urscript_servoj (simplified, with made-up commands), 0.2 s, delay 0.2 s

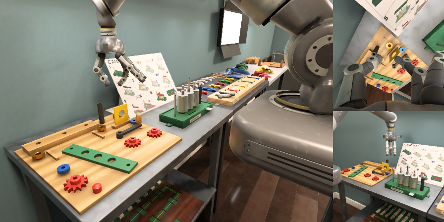R joints -16 46 -23 71 -5 79 110, 726 27 194, -1 0 -100, -77 -64 1, 32, tips 0 -29 176, 30 122 159, 0 27 178, -30 125 157. Torso joints 761. Base. Camera 26 496 384, 61 -70 -37, -75 -66 0
servoj([-0.2774, 0.7943, -0.4022, 1.2441, -0.0878, 1.3813, 1.9151])
rq_move(201)
set_thumb([0.000, -0.029, 0.176])
set_index([0.030, 0.122, 0.159])
set_middle([0.000, 0.027, 0.178])
set_ring([-0.030, 0.125, 0.157])
set_torso([0.761])
set_base([0.000, 0.000, 0.0000])

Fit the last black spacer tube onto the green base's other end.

servoj([-0.3246, 0.9207, -0.3760, 1.1356, -0.0498, 1.3443, 1.9830])
set_index([0.030, 0.125, 0.156])
